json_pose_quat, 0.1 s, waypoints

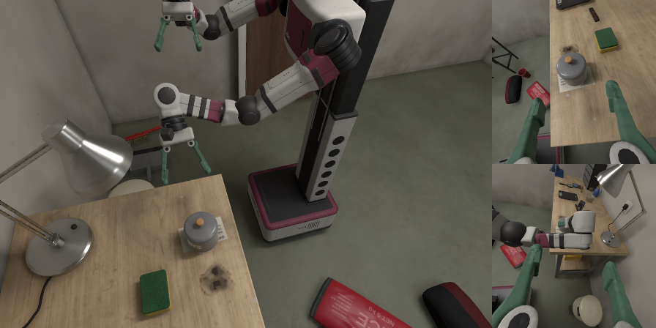R 486 32 1219, 20 82 -53, 97 -24 0, 100. L 538 341 1028, -4 71 -70, 100 6 0, 100. Camera 523 856 1690, -18 -60 -78, -96 27 1
{"right": {"position": [0.486, 0.032, 1.219], "rotation": [0.299, -0.688, -0.539, -0.383], "gripper": 0.100}, "left": {"position": [0.538, 0.341, 1.028], "rotation": [0.281, -0.632, -0.671, -0.267], "gripper": 0.100}}

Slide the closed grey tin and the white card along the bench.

{"done": true}
